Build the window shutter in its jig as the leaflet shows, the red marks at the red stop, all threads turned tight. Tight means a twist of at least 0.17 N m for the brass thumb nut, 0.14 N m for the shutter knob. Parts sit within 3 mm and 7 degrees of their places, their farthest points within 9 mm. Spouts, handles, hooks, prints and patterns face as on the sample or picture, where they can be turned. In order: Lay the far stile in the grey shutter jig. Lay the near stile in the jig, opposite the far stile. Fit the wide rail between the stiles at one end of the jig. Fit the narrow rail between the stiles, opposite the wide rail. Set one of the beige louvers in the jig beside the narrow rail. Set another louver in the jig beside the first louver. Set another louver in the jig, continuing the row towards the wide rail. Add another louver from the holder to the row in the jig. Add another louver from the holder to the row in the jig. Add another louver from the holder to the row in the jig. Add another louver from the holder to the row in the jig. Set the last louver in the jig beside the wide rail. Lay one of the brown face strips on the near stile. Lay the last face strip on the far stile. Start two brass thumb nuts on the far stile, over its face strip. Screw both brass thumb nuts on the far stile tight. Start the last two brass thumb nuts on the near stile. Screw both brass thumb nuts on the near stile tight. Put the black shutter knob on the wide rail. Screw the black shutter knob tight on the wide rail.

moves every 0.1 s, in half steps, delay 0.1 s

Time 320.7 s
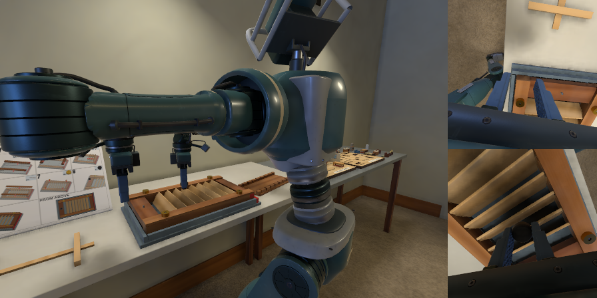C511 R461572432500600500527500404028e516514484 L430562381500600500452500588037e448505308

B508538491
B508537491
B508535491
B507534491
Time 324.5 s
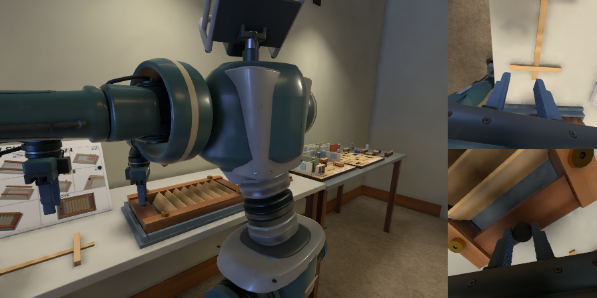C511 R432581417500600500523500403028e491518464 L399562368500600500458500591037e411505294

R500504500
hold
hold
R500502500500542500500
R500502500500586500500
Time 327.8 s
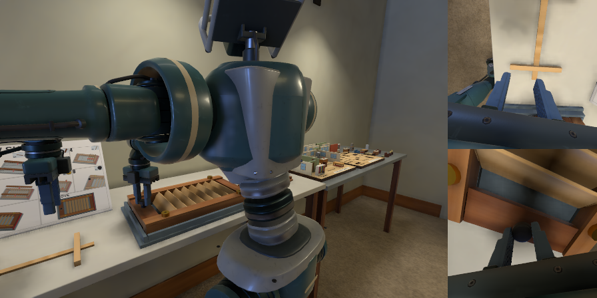C511 R432582417499600500588501453028e495540457 L399562368500600500458501591037e411505294

hold
hold
R502506499499458498510
R502506501499412498507
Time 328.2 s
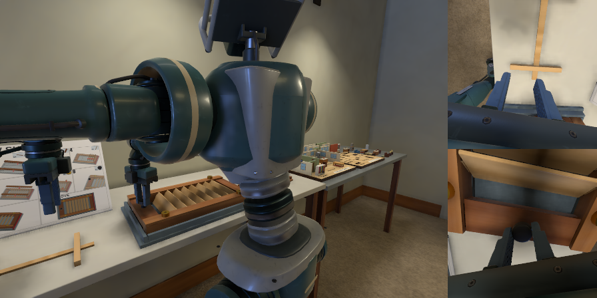C511 R432582417499600500586501449028e495541457 L399562368500600500458500591037e411505294

R502504501500392500500
R500498500500390500500
R498496499500390500500
R498498501498390501500
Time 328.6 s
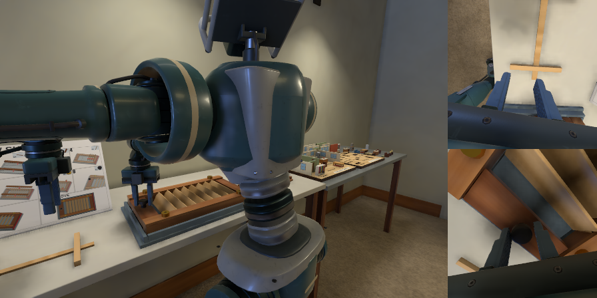C511 R432582417500600500599500516035e494536459 L399562368500600500458501591037e411505294

R500500500498390501500
R500498500500392500500
R498498501500392500500
R498500501500390500500
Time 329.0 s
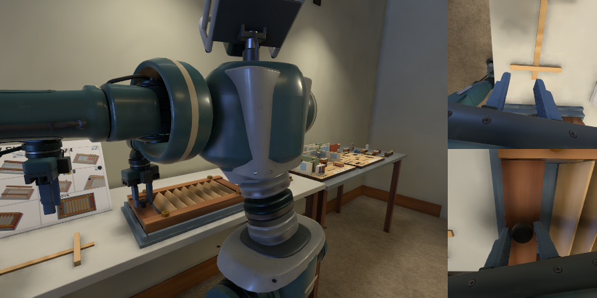C511 R432582417499600500557500582035e493531462 L399562368500600500458500591037e411505294

R500500500500390500500
R500498500498392499500
R498498501498390499500
R498500501500392500500
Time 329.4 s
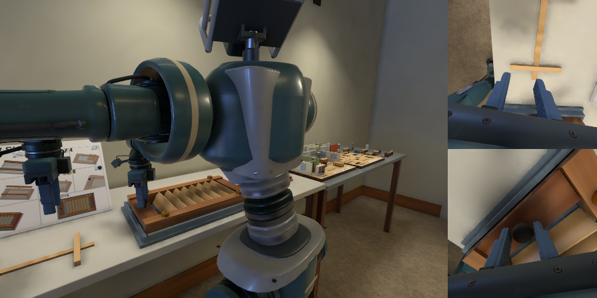C511 R432582417500600500471500596035e492525463 L399562368500600500458500591037e411505294

R500500500500392500500
R500500500500390500500e499492502
R500498500498390501500
R500498500498390501500
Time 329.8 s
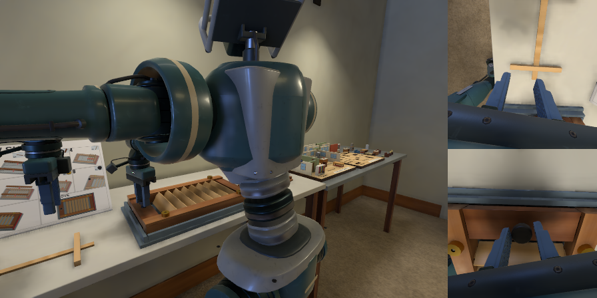C511 R432582417500600500411500546035e491523463 L399562368500600500458501591037e411505294

R500498500500390500500
R500500500500392500500
R498500501500392500500
R498500501500392500500
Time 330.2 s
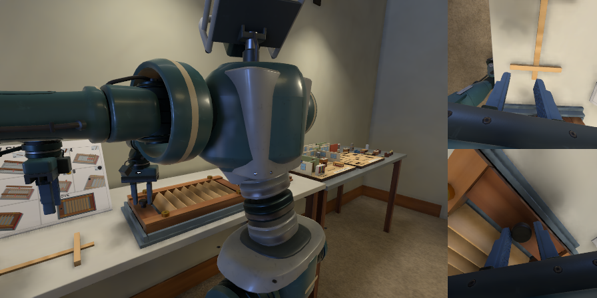C511 R432582417500600500405500469035e491520464 L399562368500600500458500591037e411505294

R500498500500390500500
R500498500500390500500
R500500500500390500500
R500500500500390500500
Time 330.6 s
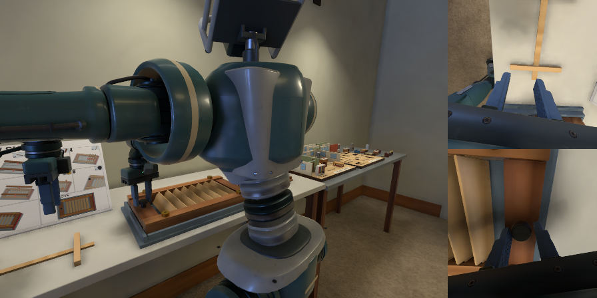C511 R432582417499600500456500410035e490517464 L399562368500600500458500591037e411505294

R500500500500390500500
R500500500500398500500
R500500500500436500500
R500500500500476500500
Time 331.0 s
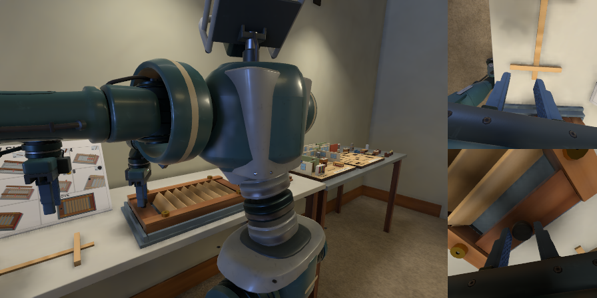C511 R432582417499600500522500402035e490516464 L399562368500600500458500591037e411505294

hold
hold
R500500500500544500465
R500500500500588500500e502510499
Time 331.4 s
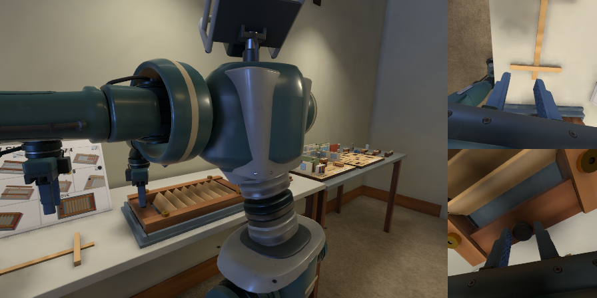C511 R432582417499600500533500405035e490516464 L399562368500600500458500591037e411505294

R500500500500608500500
R500500500500610500500
R499500498500612500500
R499500498500610500500
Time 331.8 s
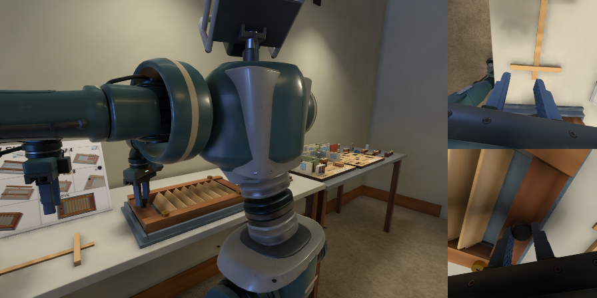C511 R432582417499600500464500407028e490518464 L399562368500600500458500591037e411505294

R499500498500608500500
R499500498500610500500e504518499
R499500496498610501500
R499502496499608502500
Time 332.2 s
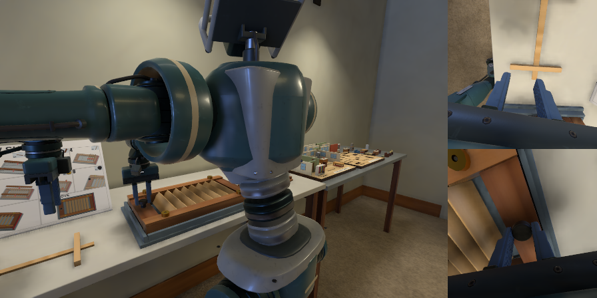C511 R432582417500600501405500470028e491521464 L399562368500600500458501591037e411505294

R499502496501610502500
R497502497499610502500
R497502497499610502500
R497502497501608502500
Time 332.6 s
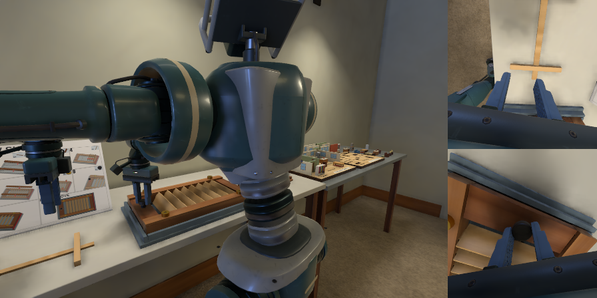C511 R432582417500600500412500548028e491523463 L399562368500600500458500591037e411505294

R495502497501610502500
R495502497501610502500
R495502497501610502500e507524496
R496502499499610502500
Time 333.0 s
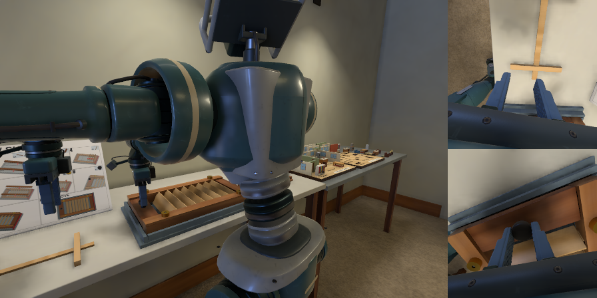C511 R432582417501600501463500593028e491525463 L399562368500600500458500591037e411505294

R496502499499610502500
R496502499501610502500
R496504501501608502500
R496504501501610502500
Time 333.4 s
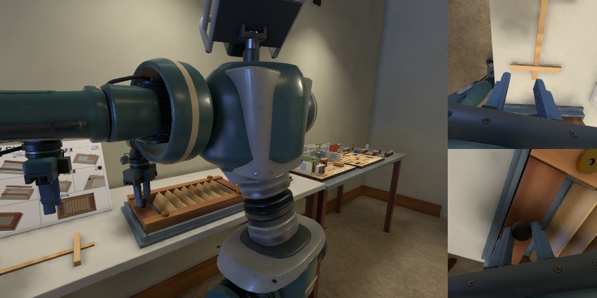C511 R432582416500600500549500587028e492530461 L399562368500600500458500591037e411505294

R496504501501612502500
R497504503500608500500
R499504502500610500500e507528488
R499504502502612499500
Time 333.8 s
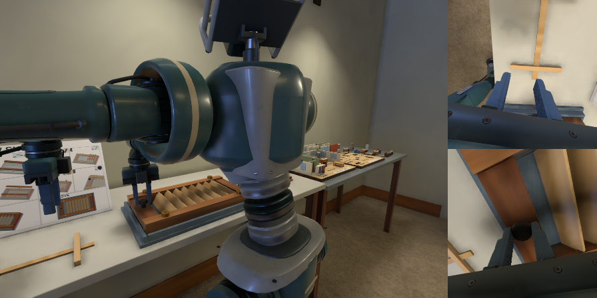C511 R432581416500600500594500535028e493533460 L399562368500600500458500591037e411505294

R501504502502610499500
R501504502502602499500
R501504502502564499500
R502504501499526498500
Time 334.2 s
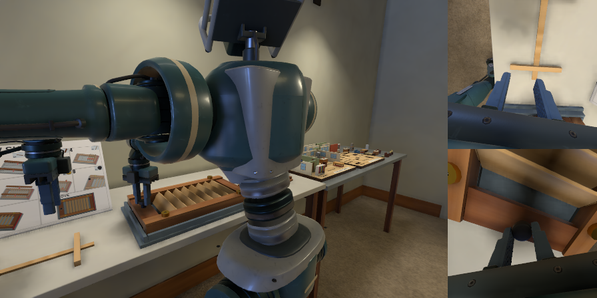C511 R432581417499600500588501453028e494539457 L399562368500600500458500591037e411504294

hold
R502504501
R502504501499492498510
R502504501499454498507
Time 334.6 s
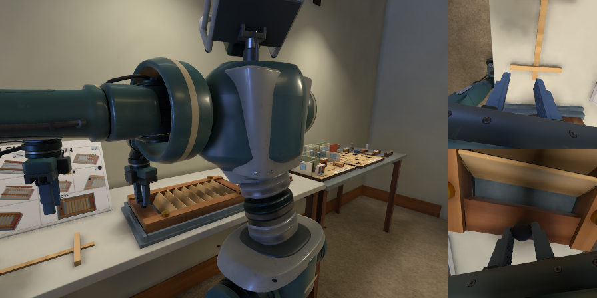C511 R432581417499600500586501448028e495539457 L399562368500600500458500591037e411504294

R501502502499414498500
R498498501500394500500
R500500500500390500500
R500500500500390500500
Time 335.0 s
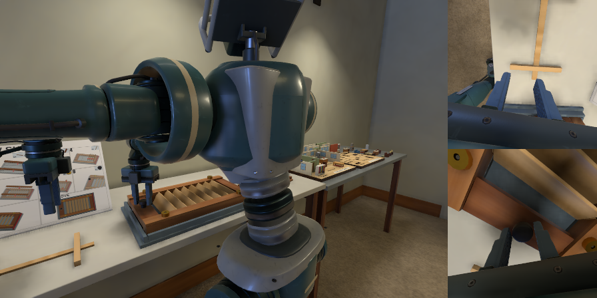C511 R432582417500600500600500497035e494535459 L399562368500600500458501591037e411504294

R500498500498392501500
R500498500498390501500
R500500500500388500500e497488505
R498500501500388500500
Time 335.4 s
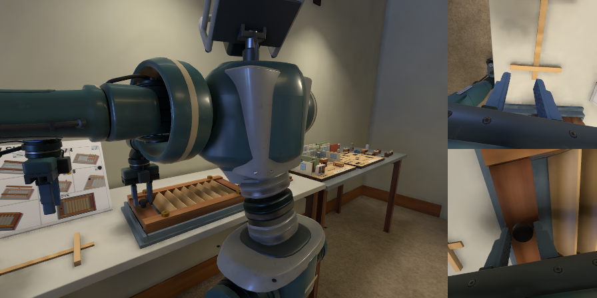C511 R432582417499600500572501569035e493530461 L399562368500600500458500591037e411504294

R498498501500392500500
R498498501500392500500
R500500500498392501500
R500500500498390499500
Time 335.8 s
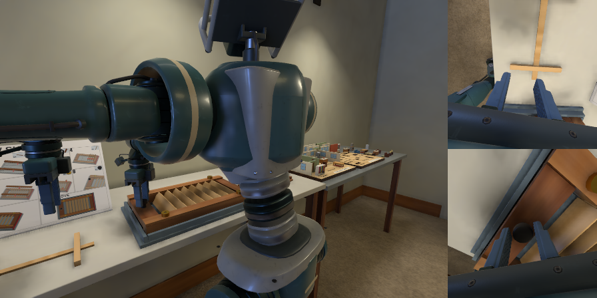C511 R432582417499600500500500600035e492527462 L399562368500600500458500591037e411505294

R500500500500390500500
R500498500500388500500
R500498500500390500500
R498498501500392500500
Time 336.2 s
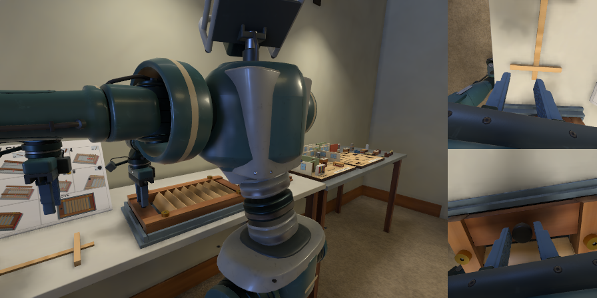C511 R432582417500600500428500569035e491523463 L399562368500600500458500591037e411505294

R500500500500390500500
R500500500500392500500
R500500500500390500500
R500500500499388498500
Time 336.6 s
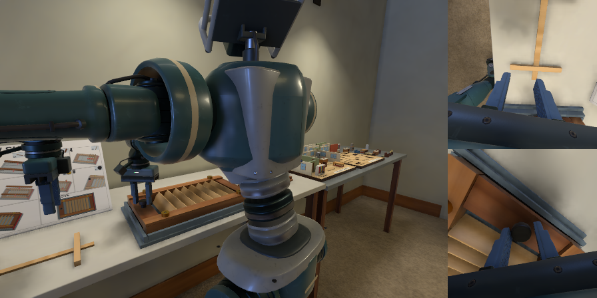C511 R432582417499600500400499497035e491520464 L399562368500600500458500591037e411505294

R499498498499390498500
R498498501500392500500e500498500
R500500500500390500500
R500502500500388500500
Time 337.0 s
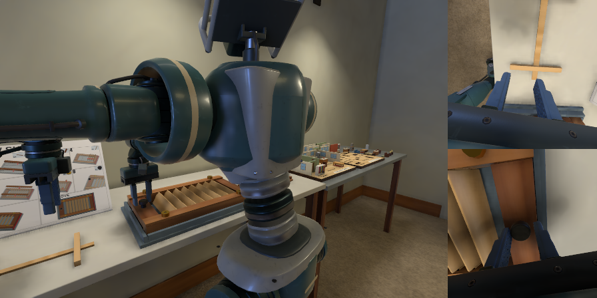C511 R432581417500600500432500426035e490518464 L399562368500600500458500591037e411505294

R500500500500390500500
R500498500500392500500
R500498500500396500500
R500500500500434500500
